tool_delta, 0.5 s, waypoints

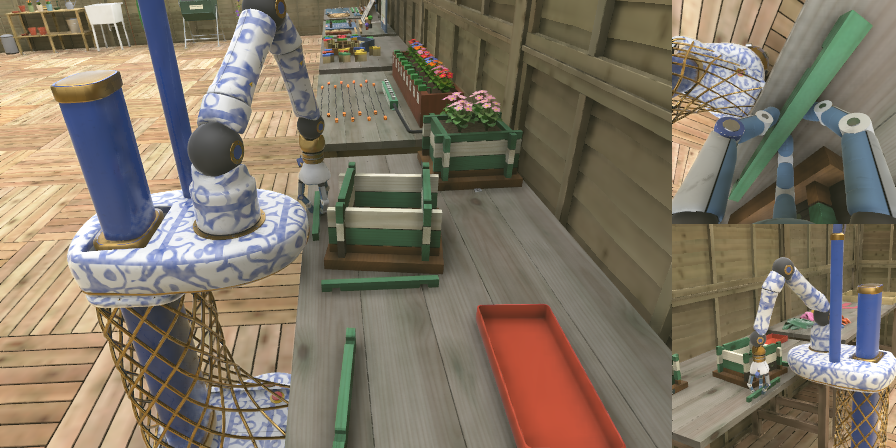R -89 644 1236, 0 100 -1, 100 0 -1, 28, tips 0 -13 148, 23 14 147, -21 15 146. Base. Camera 661, -3 49 87, 100 5 0

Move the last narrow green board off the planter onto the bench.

R500500503500500500505t500496497i506504499m491502500 B500500500
